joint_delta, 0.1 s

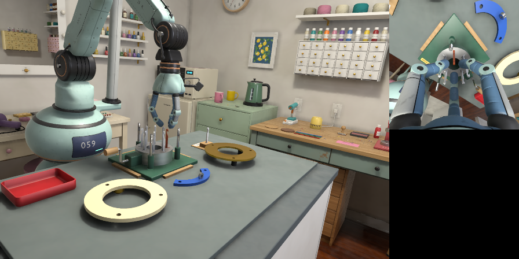R joints -3 22 104 0 48 78, 479 27 144, 1 0 -100, 26 -97 0, 23, tips 0 -20 147, 17 10 147, -17 10 146. Torso joints 310. Base. Camera 1036 -553 334, -59 76 -25, 78 63 7

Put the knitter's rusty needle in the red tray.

R500518511500471500501t500500500i500500500m500500500 B500500500
